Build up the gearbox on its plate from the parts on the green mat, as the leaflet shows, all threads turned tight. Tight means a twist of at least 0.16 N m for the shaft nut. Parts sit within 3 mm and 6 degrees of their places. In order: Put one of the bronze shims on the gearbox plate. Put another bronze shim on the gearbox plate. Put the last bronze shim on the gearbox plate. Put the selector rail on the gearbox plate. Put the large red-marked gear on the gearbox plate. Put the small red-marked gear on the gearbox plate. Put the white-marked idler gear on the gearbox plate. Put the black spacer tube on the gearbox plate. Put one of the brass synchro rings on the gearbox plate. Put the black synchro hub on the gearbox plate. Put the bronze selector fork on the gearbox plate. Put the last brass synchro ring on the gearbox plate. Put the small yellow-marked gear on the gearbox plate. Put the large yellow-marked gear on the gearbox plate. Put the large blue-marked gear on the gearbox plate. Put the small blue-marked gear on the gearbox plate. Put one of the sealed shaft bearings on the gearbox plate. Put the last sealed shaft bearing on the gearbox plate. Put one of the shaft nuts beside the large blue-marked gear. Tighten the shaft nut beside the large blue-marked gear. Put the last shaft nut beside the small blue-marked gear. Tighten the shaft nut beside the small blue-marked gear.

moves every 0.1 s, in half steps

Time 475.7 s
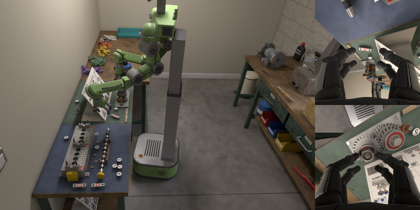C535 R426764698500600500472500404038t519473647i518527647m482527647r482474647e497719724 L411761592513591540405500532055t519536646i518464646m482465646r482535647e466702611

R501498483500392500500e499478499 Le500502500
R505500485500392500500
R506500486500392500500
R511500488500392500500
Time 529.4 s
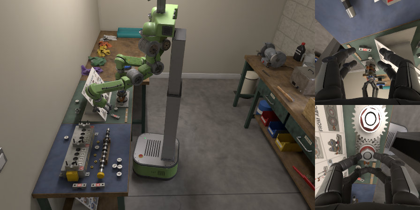C535 R432764674500600500600500505023t518481647i518520647m482506641r482496641e492718719 L411761592513591540405500532055t519536646i518464646m482465646r482535647e466702611

R487498504500608500500
R487498506500608500500
R488498511500608500500
R491498514500610500500
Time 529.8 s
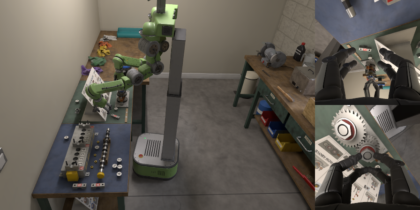C535 R428764675500600500573500432023t518481647i518520647m482506641r482496641e490722718 L411761592513591540405500532055t519536646i518464646m482465646r482535647e466702611

R492498515500610500500
R495498515500608500500
R499498517500608500500e499506501
R502498517500608500500e503500503
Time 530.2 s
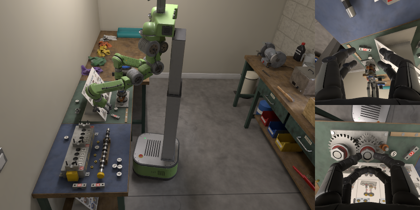C535 R427764678500600500501500400023t518481647i518520647m482506641r482496641e489724718 L411761592513591540405500532055t519536646i518464646m482465646r482535647e466702611

R505498517500608500500e504498504
R509498516500608500500e508498506
R511498515500608500500e508500506
R514498512500608500500e510500508
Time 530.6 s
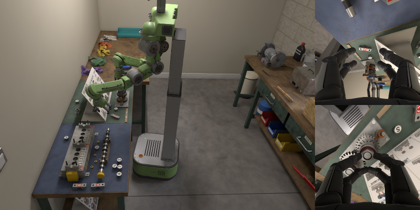C535 R428764682500600500428500430023t518481647i518520647m482506641r482496641e491724720 L411761592513591540405500532055t519536646i518464646m482465646r482535647e466702611

R515498511500606500500e511498506
R514498506500588500500e510500505
R511498503500562500500e506504503
R507498502500534500500e501504501
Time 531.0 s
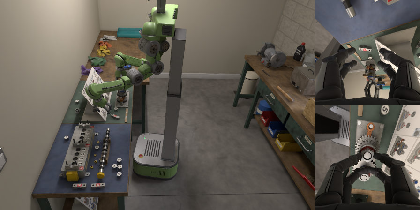C535 R431764683500600500402500480023t518481647i518520647m482506641r482496641e493725721 L411761592513591540405500532055t519536646i518464646m482465646r482535647e466702611

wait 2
Rt500527487i501462480m500477487r500522487
Rt500510496i500486495m500492496r500508496
Rt500499500i500500501m500501500r500499500
Rt500499500i500501500
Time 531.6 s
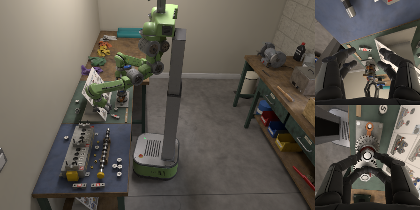C535 R431764683500600500402500482027t518479647i518521648m482507642r482494642e493725721 L411761592513591540405500532055t519536646i518464646m482465646r482535647e466702611

Rt500499500i500501500m500501500r500499500
Rt500499500i500502500m500501500r500499500
Rt500495499i500505499m500508501r500492501
Rt500493499i500507499m500514503r500485503
Rt500495499i500504499m500515503r500484504
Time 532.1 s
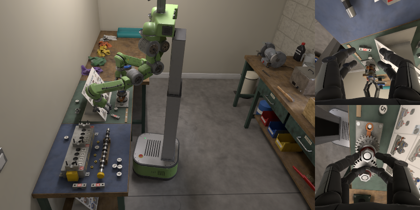C535 R431764683500600500402501482038t518473646i518527647m482517644r482485643e493725721 L411761592513591540405500532055t519536646i518464646m482465646r482535647e466702611

Rt500499500i500501500m500511503r500487503
R501500501499496501500m500507502r500492502
R499500501499476501500
R494498500500450500500
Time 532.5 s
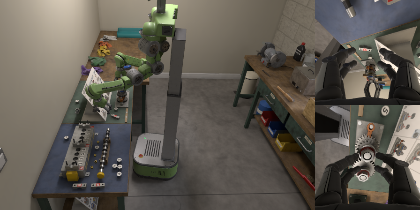C535 R430764683500600500405500470038t518473646i518527647m482526646r482474646e493725721 L411761592513591540405500532055t519536646i518464646m482465646r482535647e466702611

R490498495500420500500
R489500491500396500500m500501500r500499500
R491500490500386500500
R494498487500384500500
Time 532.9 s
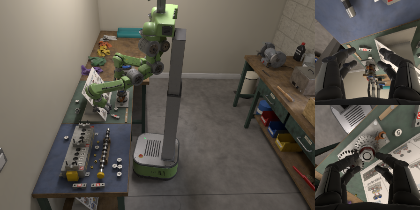C535 R428764680501600500452500412038t518473646i518527647m482526646r482474646e491722720 L411761592513591540405500532055t519536646i518464646m482465646r482535647e466702611

R498498486500384500500
R499498484500384500500
R504500486500384500500
R508500485499384501500
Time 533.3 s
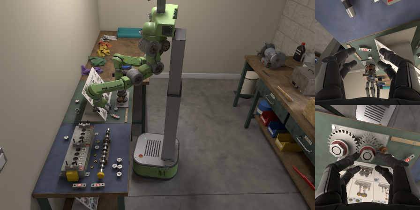C535 R428764677500600501536501407038t518473646i518527647m482527646r482473646e490719718 L411761592513591540405500532055t519536646i518464646m482465646r482535647e466702611

R512498486499384501500
R515498489500384500500
R517498492500384500500
R517498495500384500500
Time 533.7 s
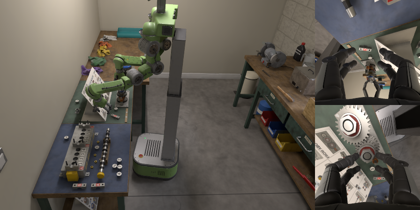C535 R430764674500600501595500467038t518473646i518527647m482527646r482473646e491715719 L411761592513591540405500532055t519536646i518464646m482465646r482535647e466702611

R520498498500384500500
R520500501500384500500
R518500508499384501500
R518500511499384499500
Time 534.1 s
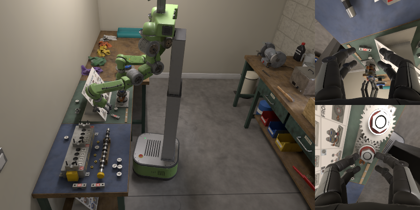C535 R434764675500600500586500551038t518473646i518527647m482527646r482473646e494712721 L411761592513591540405500532055t519536646i518464646m482465646r482535647e466702611

R515498513500384500500
R512498516500384500500
R510500518500384500500
R506500519500384500500
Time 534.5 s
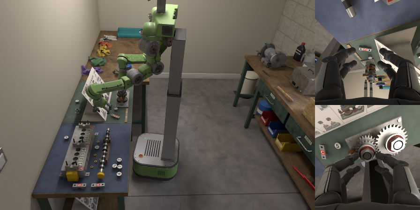C535 R436764678500600500516500599038t518473646i518527647m482527646r482473646e497708723 L411761592513591540405500532055t519536646i518464646m482465646r482535647e466702611

R501500518500384500500e508498506
R499498517500388500500e504504504
R498498515500408500500e503508503 Le500498500
R497498511500432500500e501502501
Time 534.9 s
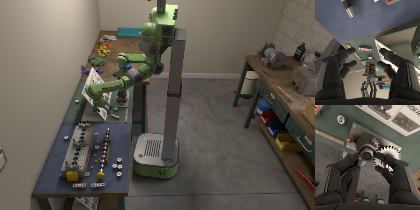C535 R435764681500600500446500584038t518473646i518527647m482527646r482473646e499708724 L411761592513591540405500532055t519536646i518464646m482465646r482535647e466702611

R500500506500464500500e500500500
R501500501500488500500
hold
R501498501
Rt500502500i500497500m500498500r500502500
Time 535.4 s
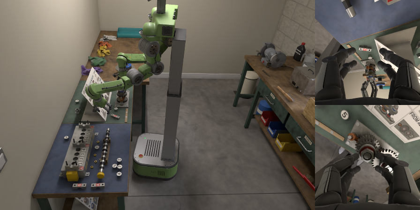C535 R435764681500600500437500578038t518473646i518527647m482527646r482473646e498708724 L411761592513591540405500532055t519536646i518464646m482465646r482535647e466702611

Rt500508500i500491500m500492500r500507500
Rt500512500i500487500m500489500r500511500
Rt500512500i500487499m500489500r500511500
Rt500501499i500498499m500496500r500505500
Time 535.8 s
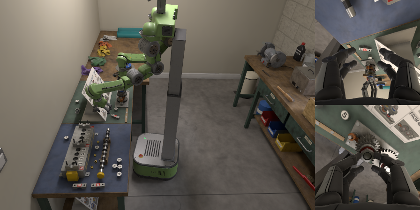C535 R435764681500600500437500578026t518479648i518521648m482516646r482484646e498708724 L411761592513591540405500532055t519536646i518464646m482465646r482535647e466702611

Rt500513494i500480491m500486494r500514494
Rt500525487i500463480m500471483r500528484
Rt500533482i500454470m500463474r500537475
R504498502499504501500m500472481r500527481
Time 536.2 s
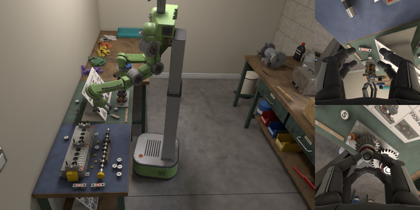C535 R435764681500600500437500578023t518480646i518519646m482505640r482495640e498708724 L411761592513591540405500532055t519536646i518464646m482465646r482535647e466702611

R504498499499524501500t500534481i500453470m500472481r500528481
R506498495500550500500t500534482m500472482r500527482
R508498490500580500500
R506498486500604500500
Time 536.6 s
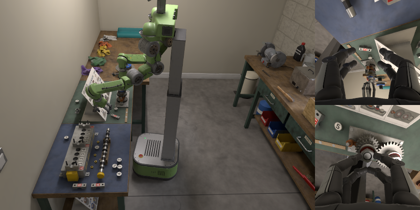C535 R436764679500600500478500597023t518481646i518520646m482504641r482495641e498710724 L411761592513591540405500532055t519536646i518464646m482465646r482535647e466702611

R502498485500614500500
R499498484500616500500
R497498484500618500500
R494498487499618501500
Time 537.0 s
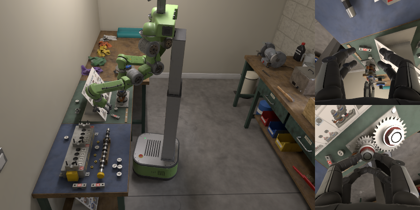C535 R435764676500600500560500580023t518481646i518520646m482504641r482495641e496715722 L411761592513591540405500532055t519536646i518464646m482465646r482535647e466702611

R491498490499616501500
R488498492500616500500
R486498496500618500500
R485498498500616500500
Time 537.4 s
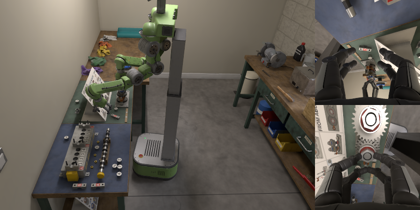C535 R432764674500600500600500506023t518481646i518520646m482504641r482495641e492719720 L411761592513591540405500532055t519536646i518464646m482465646r482535647e466702611

R486498502500616500500
R486498505500616500500
R487498509500616500500
R489498512500618500500
